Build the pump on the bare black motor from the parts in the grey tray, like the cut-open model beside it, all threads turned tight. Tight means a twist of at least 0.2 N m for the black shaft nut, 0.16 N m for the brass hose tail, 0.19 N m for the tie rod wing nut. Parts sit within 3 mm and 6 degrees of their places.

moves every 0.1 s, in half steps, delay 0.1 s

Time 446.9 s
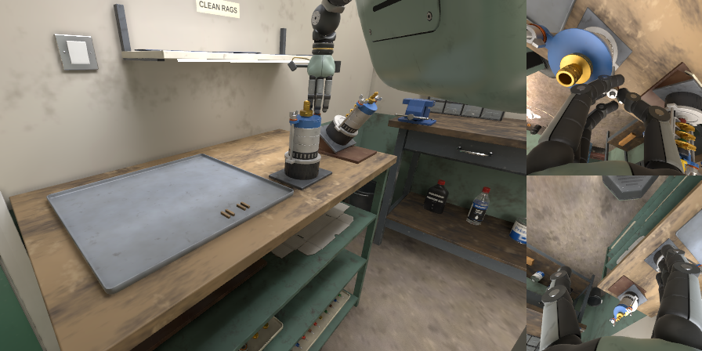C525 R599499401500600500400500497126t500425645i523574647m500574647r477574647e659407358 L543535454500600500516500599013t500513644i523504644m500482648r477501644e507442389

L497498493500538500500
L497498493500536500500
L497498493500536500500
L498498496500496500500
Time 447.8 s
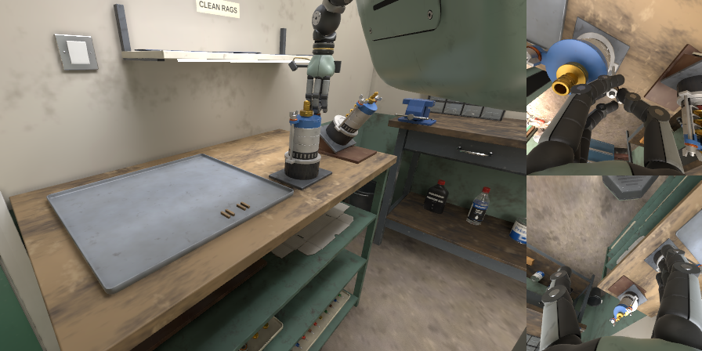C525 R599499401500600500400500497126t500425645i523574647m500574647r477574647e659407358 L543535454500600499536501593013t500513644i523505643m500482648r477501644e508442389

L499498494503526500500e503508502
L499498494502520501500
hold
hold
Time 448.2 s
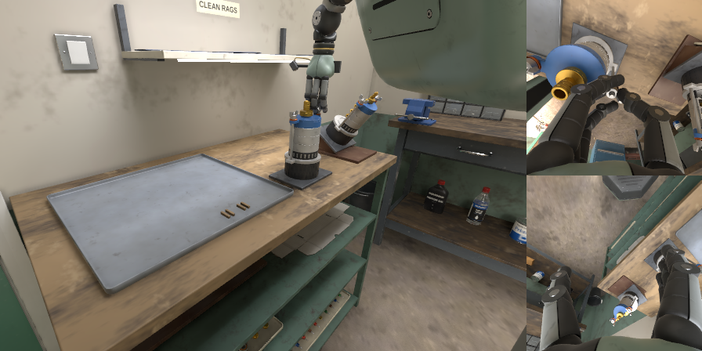C525 R599499401500600500400500497126t500425645i523574647m500574647r477574647e659407358 L543535454500600500547500588013t500513644i523505643m500482648r477501644e507442389

L498498496500508500500
L500498497500512500500
L500496497501510498500
hold
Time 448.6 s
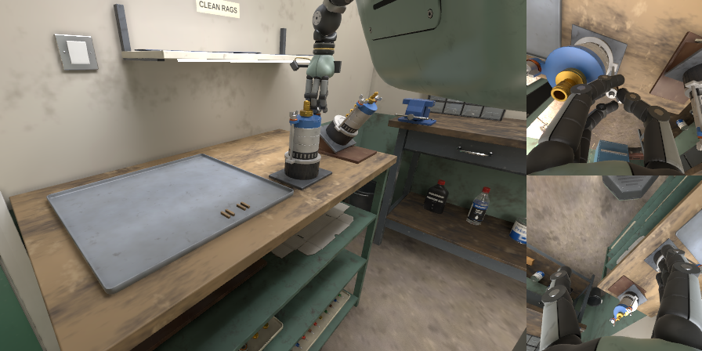C525 R599499401500600500400500497126t500425645i523574647m500574647r477574647e659407358 L543535454500600500550500587014t500512644i523505643m500481648r477501644e508442389

hold
hold
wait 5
L501496496500510500500
L501496496500514500500
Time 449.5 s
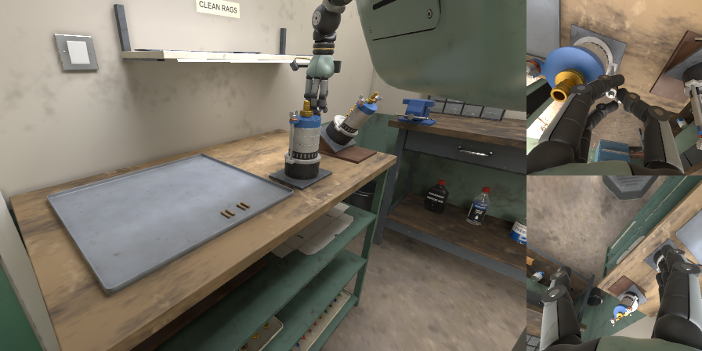C525 R599499401500600500400500497126t500425645i523574647m500574647r477574647e659407358 L543535454500600500550500586014t500512644i523505643m500481648r477501644e508442389

hold
hold
L498496496502510501500
L498496496502516501500
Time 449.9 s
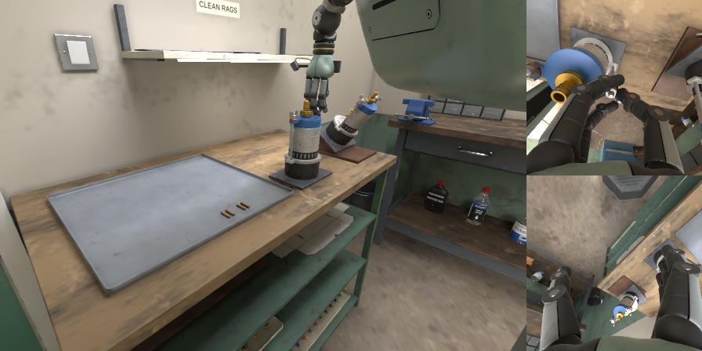C525 R599499401500600500400500497126t500425645i523574647m500574647r477574647e659407358 L543535454500600499554500584014t500512644i523505643m500481648r477501644e508442389

hold
hold
L497496498501504498500
hold
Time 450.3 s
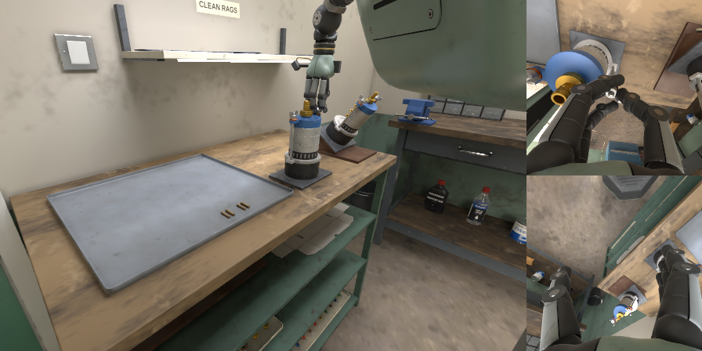C525 R599499401500600500400500497126t500425645i523574647m500574647r477574647e659407358 L543535454500600500558500581014t500512644i523505643m500481648r477501644e509442388

hold
L498496496502508501500
L498496496502514501500
hold
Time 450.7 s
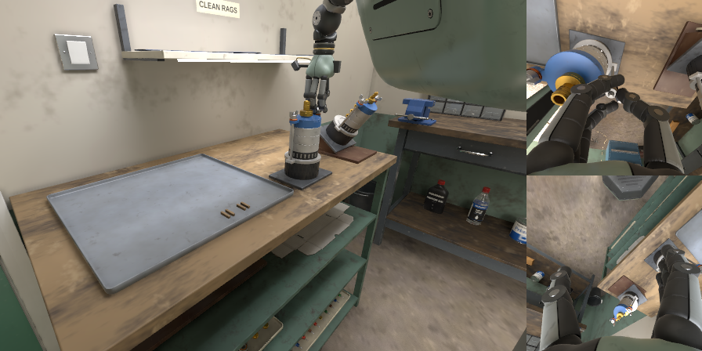C525 R599499401500600500400500497126t500425645i523574647m500574647r477574647e659407358 L543535454500600500559500580014t500512644i523505643m500481648r477501644e508442388

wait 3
L495496497
hold
hold
L498496496501508498500
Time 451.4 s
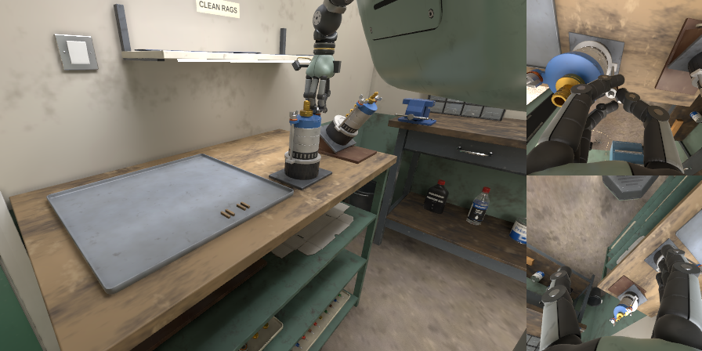C525 R600499401500600500400500497126t500425645i523574647m500574647r477574647e659407358 L543535454500600500562500579014t500512644i523505643m500481648r477501644e508441388

L500496497501512498500
hold
L498494496500508500500
hold
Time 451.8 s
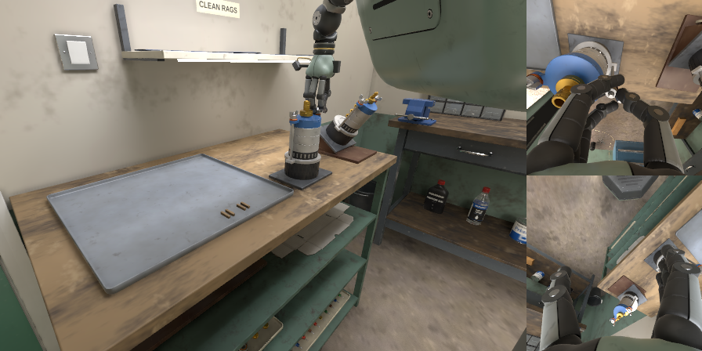C525 R599499401500600500400500497126t500425645i523574647m500574647r477574647e659407358 L543535454500600500565500576014t500512644i523505643m500480648r477501644e508441388

hold
L498496496503508500500e505514503
L498496496503512500500
hold
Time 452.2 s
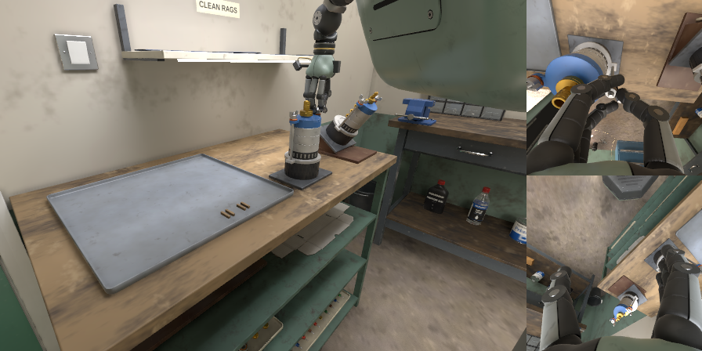C525 R599499401500600500400500497126t500425645i523574647m500574647r477574647e659407358 L543535454500600500567500574014t500512644i523505643m500480648r477501644e508442389

L498496496500506500500
hold
hold
L498496496501510498500
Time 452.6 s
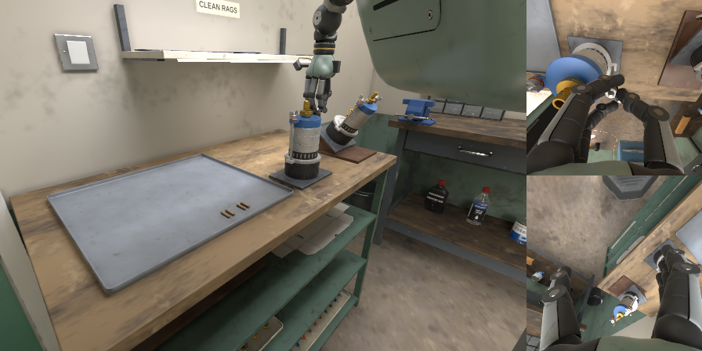C525 R599499401500600500400500497126t500425645i523574647m500574647r477574647e659407358 L543535454500600500568500573014t500512644i523505643m500480648r477501644e508442389

L498496496501512498500
L498496496500510500500
hold
hold
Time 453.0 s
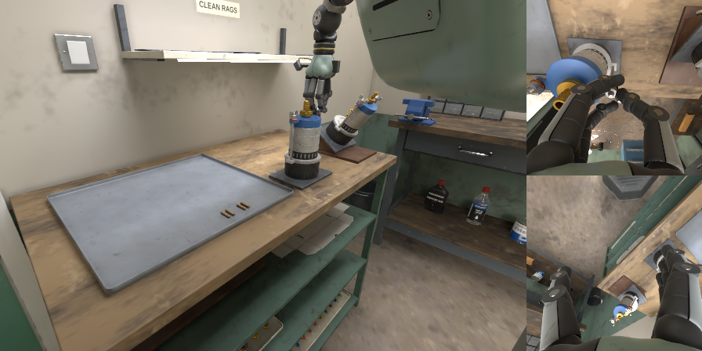C525 R599499401500600500400500497126t500425645i523574647m500574647r477574647e659407358 L543535454500600499571500571014t500512644i523505643m500480648r477501644e508442389

L498496496503510500500
L498496496503512500500
L498496496501510498500
hold
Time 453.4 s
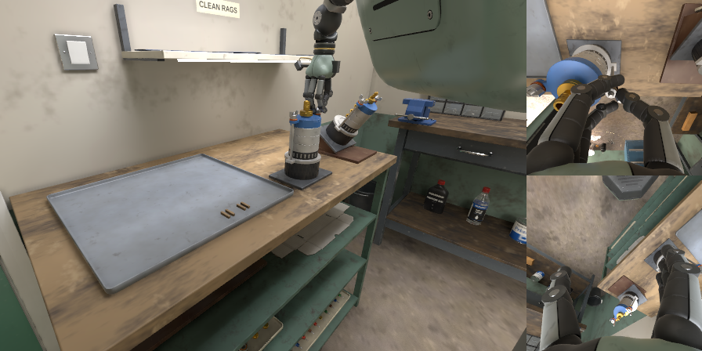C525 R599499401500600500400500497126t500425645i523574647m500574647r477574647e659407358 L543535454500600500573500568014t500512644i523505643m500480648r477501644e508442388

hold
L498496496502508501500
L498496496502512501500
hold
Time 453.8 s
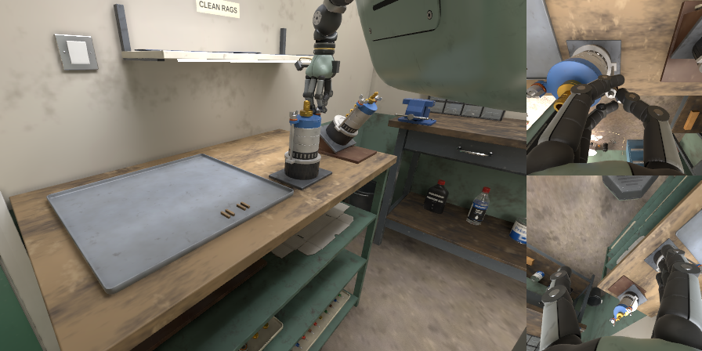C525 R599499401500600500400500497126t500425645i523574647m500574647r477574647e659407358 L543535454500600500575500566014t500512644i523505643m500480648r477501644e508442388

hold
L498496496501510498500
L498496496501514498500
hold
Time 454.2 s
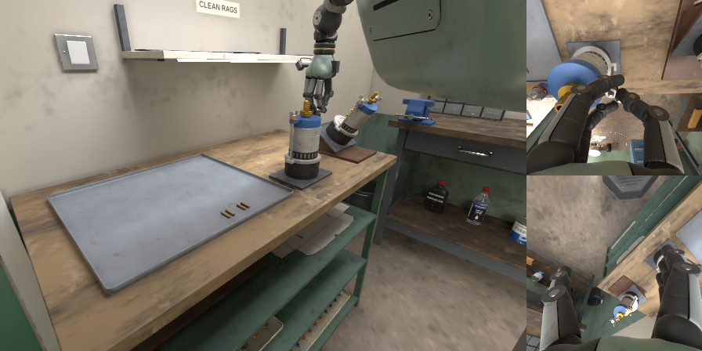C525 R599499401500600500400500497126t500425645i523574647m500574647r477574647e659407358 L543535454500600500577500563014t500512644i523505643m500480648r477501644e508441388

hold
L498496496500508500500e508516503
L498496496500512500500
hold
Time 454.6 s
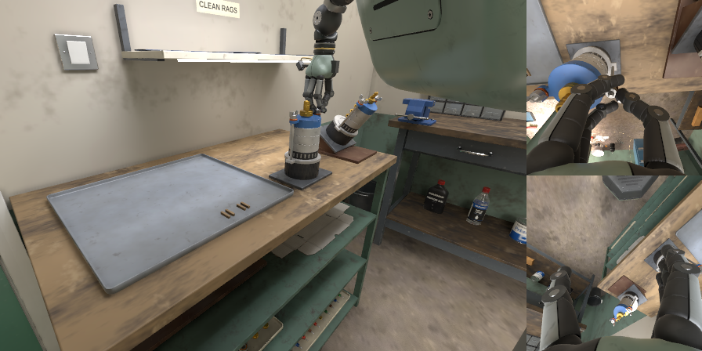C525 R599499401500600500400500497126t500425645i523574647m500574647r477574647e659407358 L544535454500600500579500561014t500512644i523505643m500480648r477501644e508442389

hold
L498496496501514498500
L498496496501522498500
L498496496500528500500
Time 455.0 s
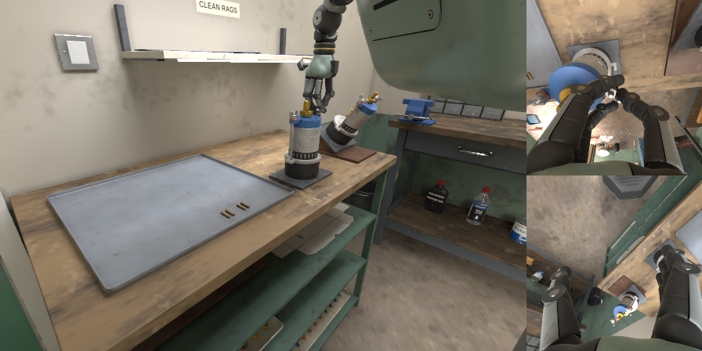C525 R599499401500600500400500497126t500425645i523574647m500574647r477574647e659407358 L544535454500600500583500556014t500512644i523505643m500480648r477501644e508442389

L498496496502534501500e504508501
L498496496503536500500
L498496496501536498500
L498496496500536500500
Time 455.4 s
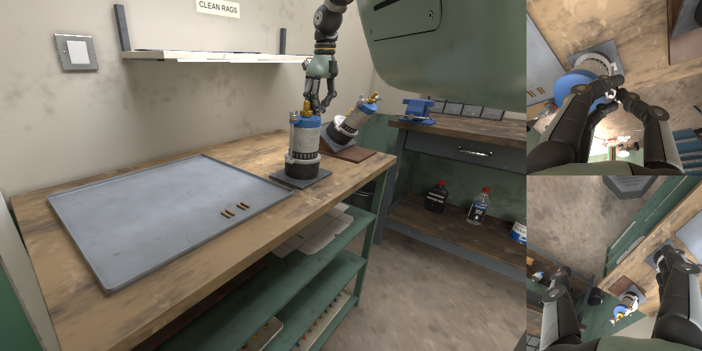C525 R599499401500600500400500497126t500425645i523574647m500574647r477574647e659407358 L544535454500600500593500537014t500512644i523505643m500480648r477501644e508442389

L498496496500538500500e504506501
L498496496501538498500
L497496498501536498500
L497496498501528498500e504506501
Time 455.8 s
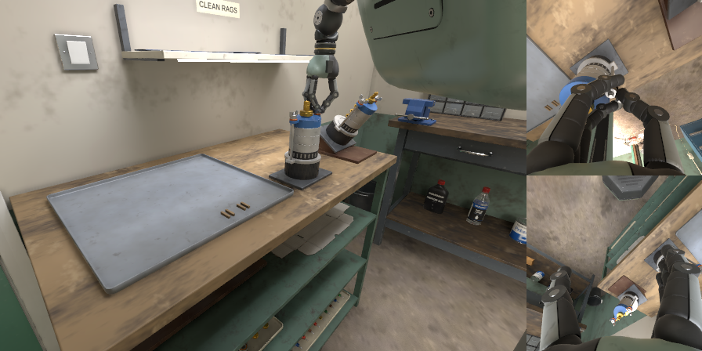C525 R599499401500600500400500497126t500425645i523574647m500574647r477574647e659407358 L544535454500600500599500513015t500512644i523505643m500480648r477501644e508442389

L498498496500490500500e504508501
hold
hold
hold
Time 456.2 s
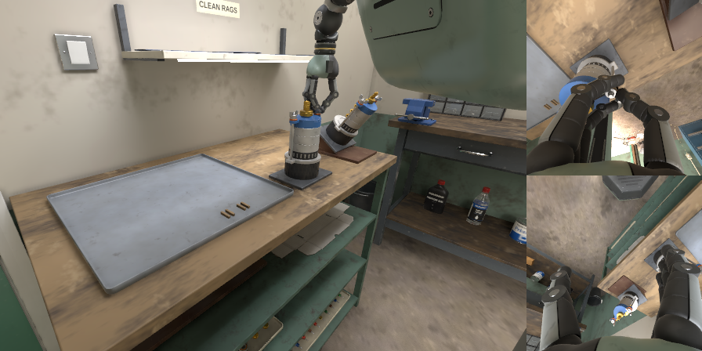C525 R599499401500600500400500497126t500425645i523574647m500574647r477574647e659407358 L544535454500600499598500517014t500512644i523505643m500480648r477501644e509442389

hold
L497498498501510498500
L497498498501516498500
hold
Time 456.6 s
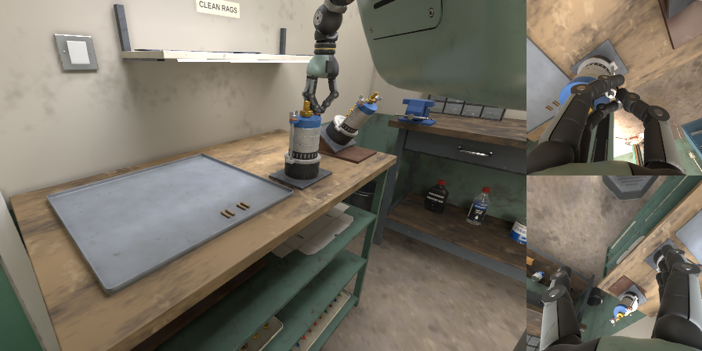C525 R599499401500600500400500497126t500425645i523574647m500574647r477574647e659407358 L544535454500600500599500514015t500512644i523505643m500480648r477501644e508442389

hold
L497498498503504500500i500499500
L497498498503502500500t500494497i500492501m500511496r500494501
L497498498501500498500t500506500i500481503m500502498r500482503
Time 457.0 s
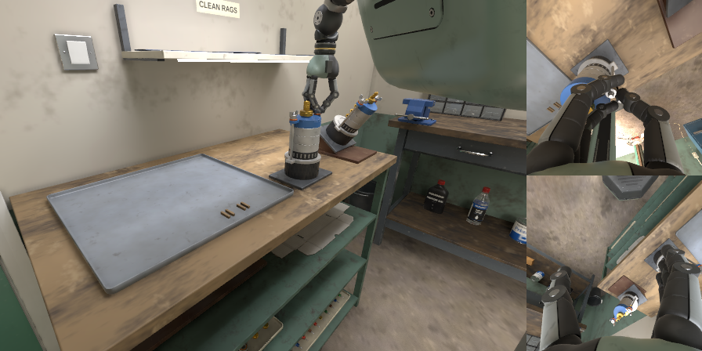C525 R599499401500600500400500497126t500425645i523574647m500574647r477574647e659407358 L544535454500600500599500513015t500512644i523504643m500479648r477501644e508442389

L497498498500500500500t500515501i500478502m500495498r500480502
L498498499500504500500t500516501i500476502m500494499r500479502
L498496499501508498500t500515501m500493499r500485501
L498492499501508498500t500508501
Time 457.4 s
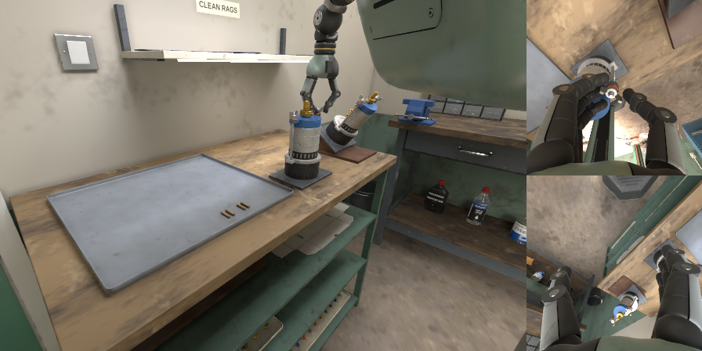C525 R599499401500600500400500497126t500425645i523574647m500574647r477574647e659407358 L544535454500600500599500514031t500524645i523481646m500475647r477482646e508442389

L494486498502506501500t500502500m500497499r500491500
L494474498502504501500r500493500
L496460495500504500500m500501500r500498500
L491442489500514500500t500499500m500502500r500501500
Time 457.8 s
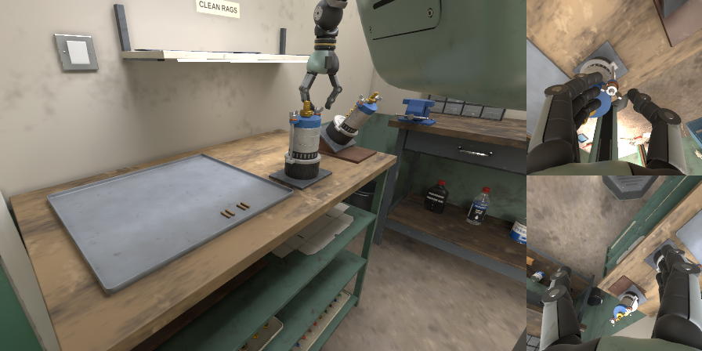C525 R599499401500600500400500497126t500425645i523574647m500574647r477574647e659407358 L544531454500600501600500510040t500529645i523475646m500471646r477472646e508440388

L483428479500530500500
L465420463500562500500
L449424450498588499500
L451436451498582499500
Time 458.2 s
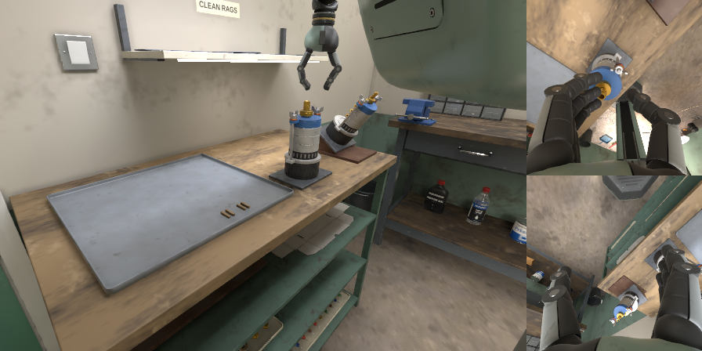C525 R600499401500600500400500497126t500425645i523574647m500574647r477574647e659407358 L539516449500600501597500475037t500528645i523474646m500473646r477474646e502427384

L461450461498566499500
L480474479500536500500
hold
hold
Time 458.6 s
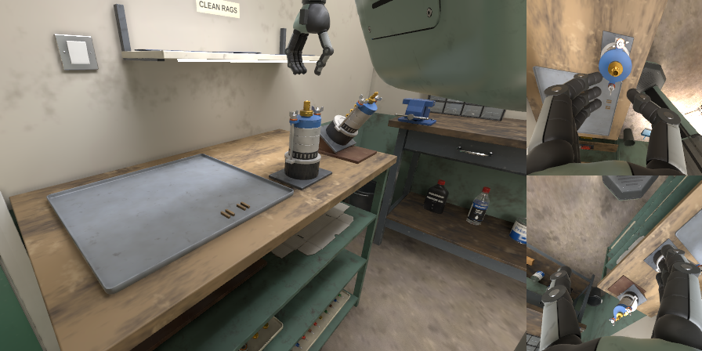C525 R599499401500600500400500497126t500425645i523574647m500574647r477574647e659407358 L532507442501600501580500439037t500528645i523474646m500473646r477474646e492414377

L501500498497500500500
hold
hold
hold
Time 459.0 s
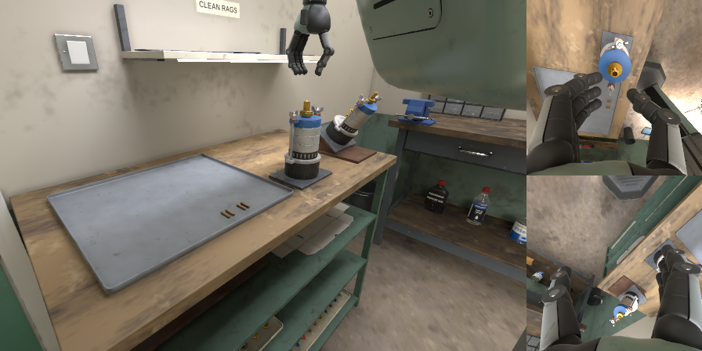C525 R599499401500600500400500497126t500425645i523574647m500574647r477574647e659407358 L532507443500600500579500439037t500528645i523474646m500473646r477474646e493414378

hold
hold
L498502499
hold
hold
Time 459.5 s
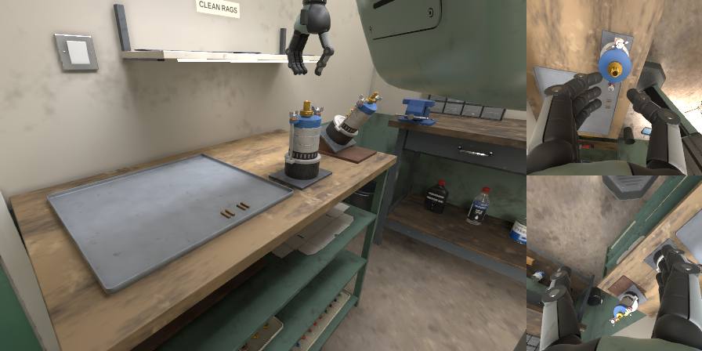C525 R599499401500600500400500497126t500425645i523574647m500574647r477574647e659407358 L532508443500600500580500439037t500528645i523474646m500473646r477474646e493414378

hold
L497500493502488501500t500496500i500503500m500502500r500503500
L494504491502474501500t500495500i500504500m500504500r500504500
L489510488501450498500r500504500
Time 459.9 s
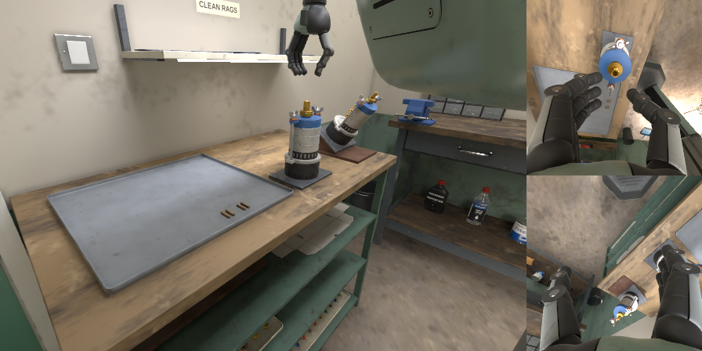C525 R599499401500600500400500497126t500425645i523574647m500574647r477574647e659407358 L532508442500600500582500442037t500527645i523475646m500473646r477474646e493415378

L484514484500426500500m500504500
L482516480500412500500t500496499i500502500m500501500
L482518477500402500500t500499500i500501500
L482518477500400500500m500501500
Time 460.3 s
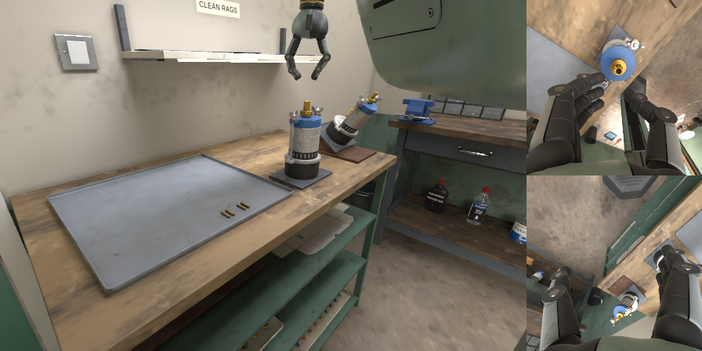C525 R599499401500600500400500497126t500425645i523574647m500574647r477574647e659407358 L530511440500600501599500489028t500523645i523478646m500477646r477478646e486418379

L483520479500400500500t500501500
L484520477500400500500
L484520477500400500500e474516502
L485522480500404500500e480512501
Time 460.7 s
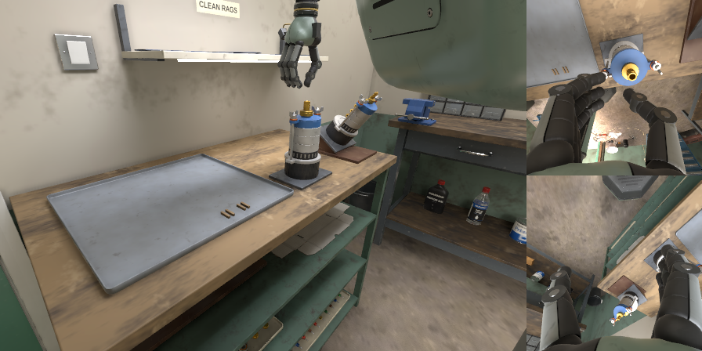C525 R599499401500600500400500497126t500425645i523574647m500574647r477574647e659407358 L526515436500600500579500561027t500523645i523479646m500478646r477478646e477425381

L487526481500412500500e482522505
L490534483500436500500e484532509
L492536490500458500500
L495536494500476500500
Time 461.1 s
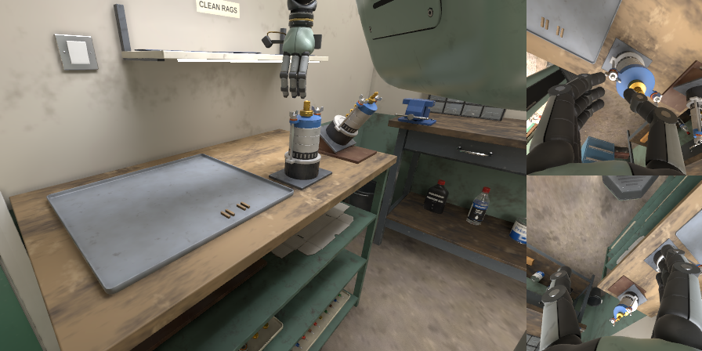C525 R599499401500600500400500497126t500425645i523574647m500574647r477574647e659407358 L523522432500600500529500596027t500523645i523479646m500478646r477478646e472429381

L498532496500486500500
L500516497
L500504497
hold
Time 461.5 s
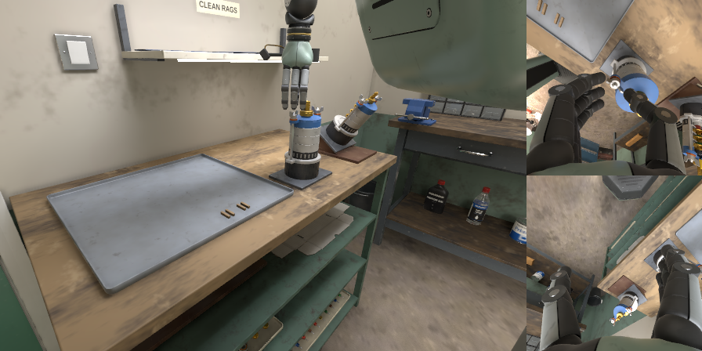C525 R599499401500600500400500497126t500425645i523574647m500574647r477574647e659407358 L523528432500600500516500599027t500523645i523479646m500478646r477478646e471433383

hold
L497510498500486500500
L497524498500476500500
L498530499500484500500
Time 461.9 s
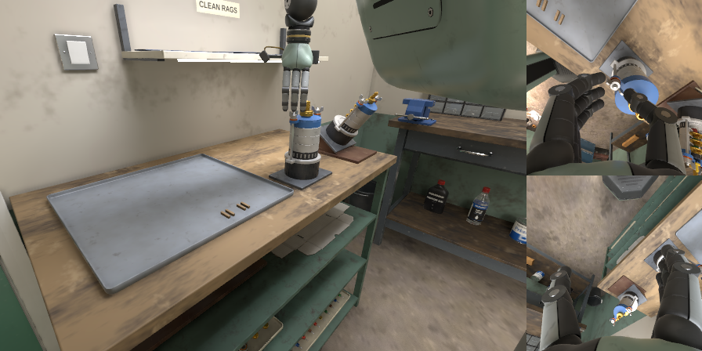C525 R599499401500600500400500497126t500425645i523574647m500574647r477574647e659407358 L522530431500600500509500600027t500523645i523479646m500478646r477478646e471434383

L501528498502494501500
L500518497
hold
hold
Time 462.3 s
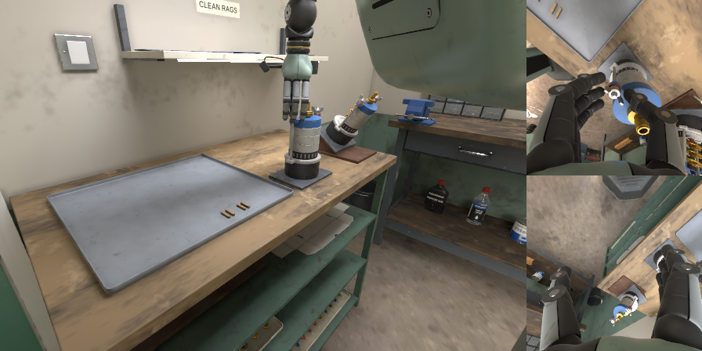C525 R599499401500600500400500497126t500425645i523574647m500574647r477574647e659407358 L522535432500600501504499600027t500523645i523479646m500478646r477478646e471438384

hold
L500498497t500499500i500501500r500501500
Lt500496500i500504500m500504500r500504500
hold
Lt500496500i500504500r500504500
Lt500496500i500504500m500504500r500504500
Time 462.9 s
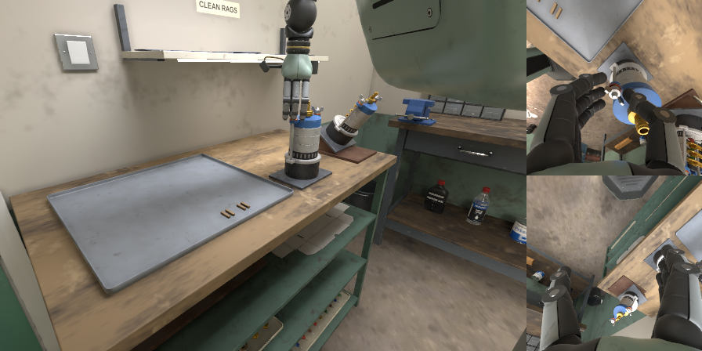C525 R599499401500600500400500497126t500425645i523574647m500574647r477574647e659407358 L522535432500600501504499600023t500521645i523481646m500481646r477480646e471438384

Lt500496500i500504500r500504500
Lt500496500i500504500m500504500r500504500
Lt500501500i500504500m500504500r500504500
Li500504500r500504500
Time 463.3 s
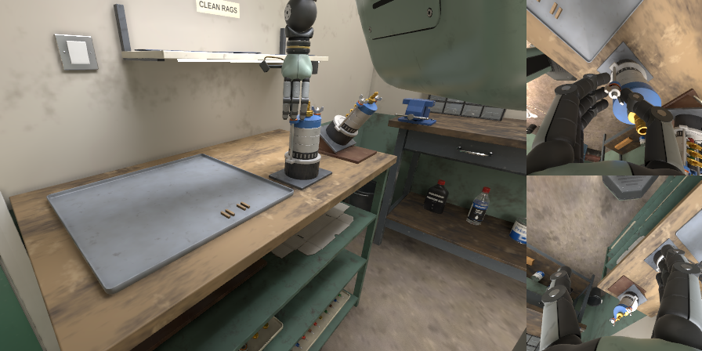C525 R599499401500600500400500497126t500425645i523574647m500574647r477574647e659407358 L522535432500600501504499600016t500518645i523487646m500484646r477486646e471438384

Li500504500m500499500r500504500
Li500504500r500504500
Li500504500r500504500
Li500505500r500504500
Li500505500r500504500
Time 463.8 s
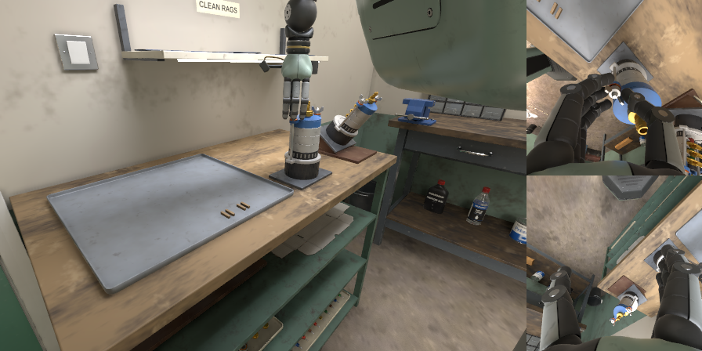C525 R599499401500600500400500497126t500425645i523574647m500574647r477574647e659407358 L522535432500600501504499600018t500519645i523492646m500484646r477491646e471438384

Lr500504500
Lt500496499i500501500m500502500r500501500
Lt500490497i500503498m500505499r500503498
Lt500497500i500501500m500503500r500502500
Lt500500501m500501500r500499500
Lt500496499i500502500m500503499r500501500
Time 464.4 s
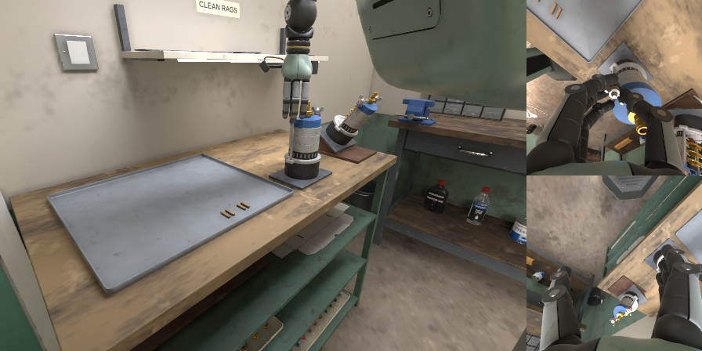C525 R599499401500600500400500497126t500425645i523574647m500574647r477574647e659407358 L522535432500600501504499600015t500517645i523497646m500484647r477495646e471438384

Lt500489496i500505498m500506498r500504498
Lt500486494i500506497m500508497r500506497
hold
Lt500487494i500504498m500509497r500504499
Lm500510497
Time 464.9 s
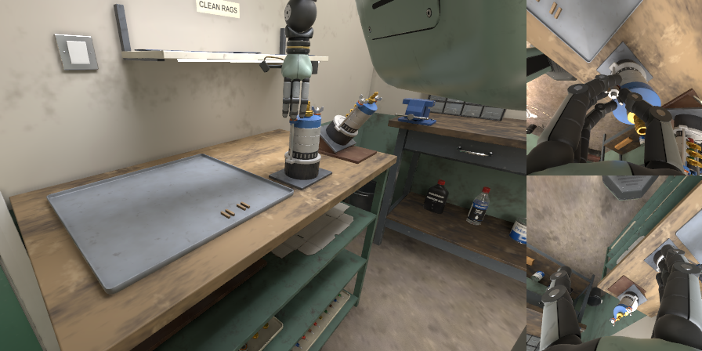C525 R599499402500600500400500497126t500425645i523574647m500574647r477574647e659407358 L522535432500600501504499600013t500515644i523501644m500485647r477500644e471438384

Lt500488495
Li500501500
hold
L500498497500508500500
L499498502500516500500
L500498500500524500500m500511496r500501500
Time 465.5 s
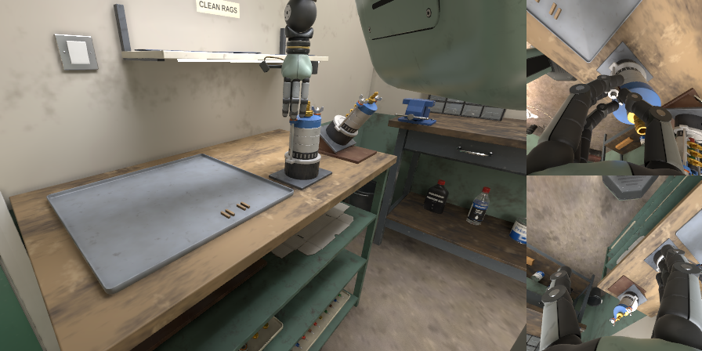C525 R599499401500600500400500497126t500425645i523574647m500574647r477574647e659407358 L522535432500600501507499600013t500515644i523504643m500484647r477502644e471438384

L500498500500530500500m500512496
L500498500500532500500
L501498498501532498500m500511496
L500498497500500500500t500488495m500512496
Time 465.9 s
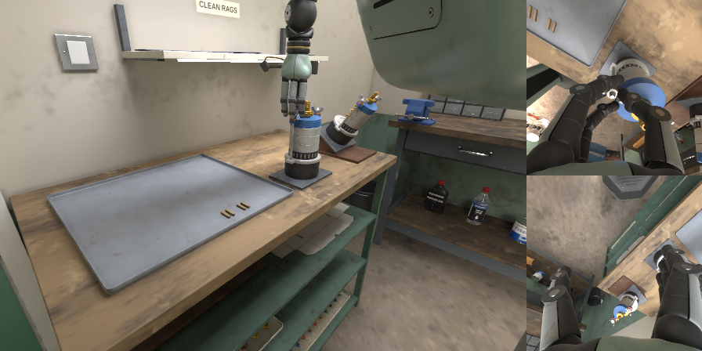C525 R599499401500600500400500497126t500425645i523574647m500574647r477574647e659407358 L523535433500600500526500596014t500514644i523504643m500482647r477503644e472437384

hold
hold
hold
hold
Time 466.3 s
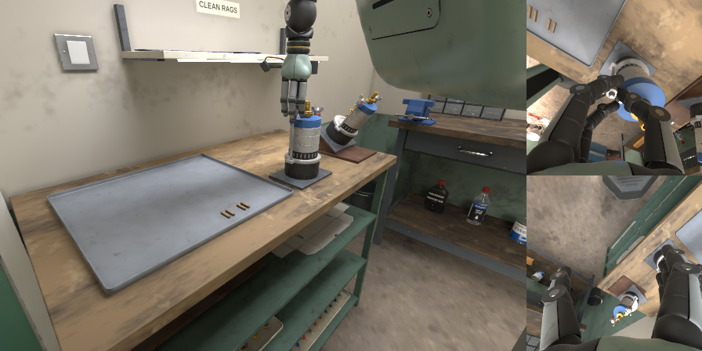C525 R599499401500600500400500497126t500425645i523574647m500574647r477574647e659407358 L523535433500600500524500597014t500513644i523504643m500482647r477503644e472437385

hold
L500498497500510500500
L500498497501514498500
hold
L499498494
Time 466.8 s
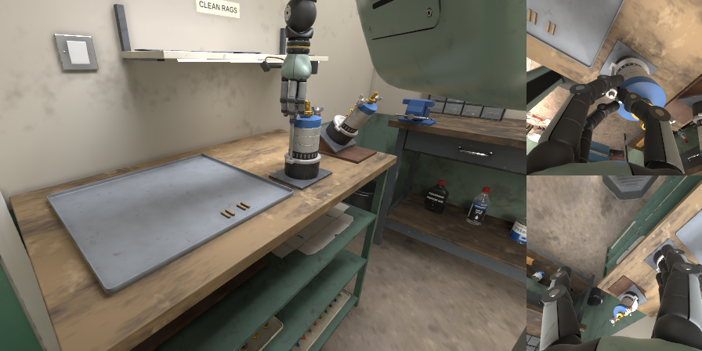C525 R599499401500600500400500497126t500425645i523574647m500574647r477574647e659407358 L523535433500600500528500596015t500513644i523504643m500481648r477503643e472437384

hold
hold
L501498496502504501500t500490496i500497501m500512497r500498501
L501498496502502501500t500500499i500486503m500504498r500487503
L501498496500500500500t500511501i500481503m500496499r500477503
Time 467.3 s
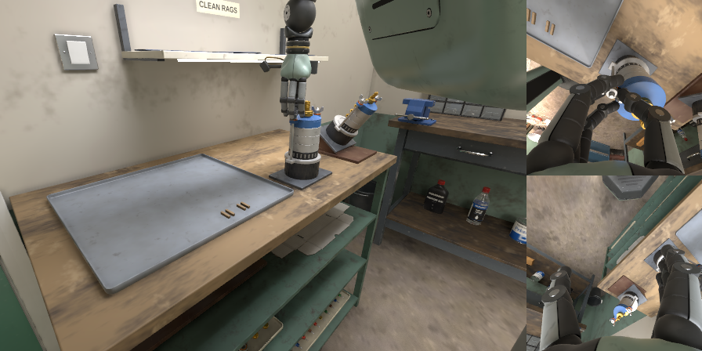C525 R599499401500600500400500497126t500425645i523574647m500574647r477574647e659407358 L523535433500600500527500596015t500513644i523504643m500481648r477503644e472437384

L500498497500500500500t500514501i500478502m500493499r500480502
L500498497502504501500t500515501i500480501m500491499r500481501
L500496497502506501500t500512500m500493499
L500494497500508500500t500505500m500497500
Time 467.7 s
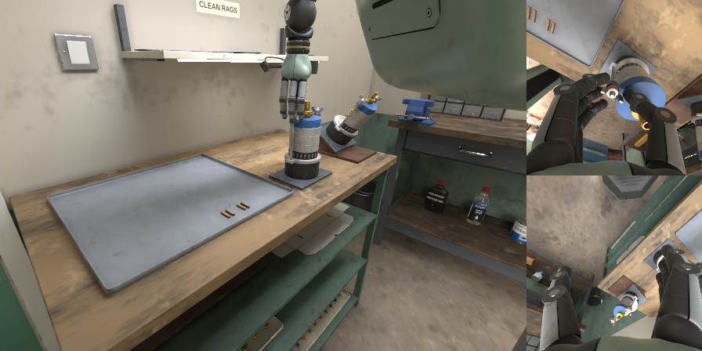C525 R599499401500600500400500497126t500425645i523574647m500574647r477574647e659407358 L523535432500600500526500596031t500524645i523482646m500476647r477481646e472437384

L498488499t500501500m500500501
L498476499500504500500t500498500m500501500
L500462497500500500500
L503446500500490500500m500501500
